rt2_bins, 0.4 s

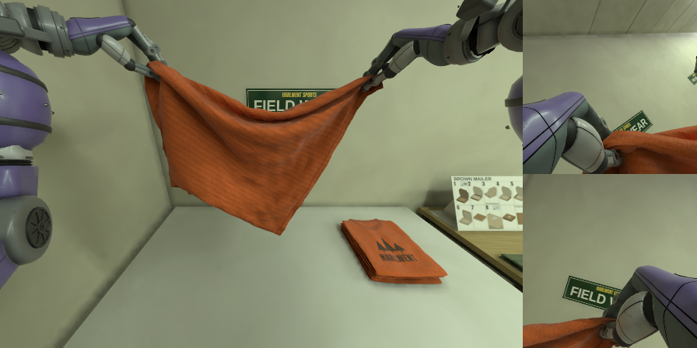R 538 -233 1501, 62 41 -66, 74 -5 67, 0, tips 15 39 125, 21 49 125, 5 48 126, -12 47 122. L 539 219 1522, 54 -54 -64, -45 46 -76, 2, tips 16 -36 125, 21 -54 127, 5 -52 126, -13 -48 122. Base. Head 0 23. Camera 103 0 1466, 92 0 -39, 0 -100 0

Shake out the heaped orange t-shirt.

0 128 128 128 128 128 128 255 128 128 128 128 128 128 128 128 128 128 128 128 128 128 128 128 128 128 255 128 128 128 128 128 128 128 128 128 128 128 128 128 128 128 128 128
